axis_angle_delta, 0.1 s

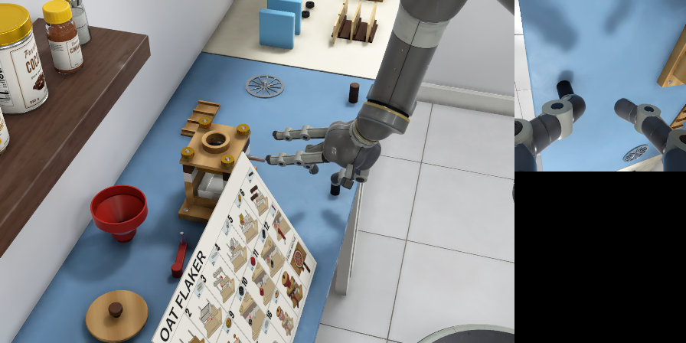R 522 9 87, 43 -22 -88, 90 21 39, 29, tips 0 -28 176, 30 123 159, 0 25 178, -30 125 157. Base. Camera 236 1090 1098, 28 -68 -67, -93 -38 -1

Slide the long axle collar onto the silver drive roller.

position: -1.2 -1.9 -0.5; rotation: -0.16 0.94 0.31 14.6; thumb: 0.0 0.0 -0.1; index: 0.0 0.3 -0.3; middle: 0.0 0.0 0.0; ring: 0.0 0.0 0.0
base: 0.0 0.0 0.0
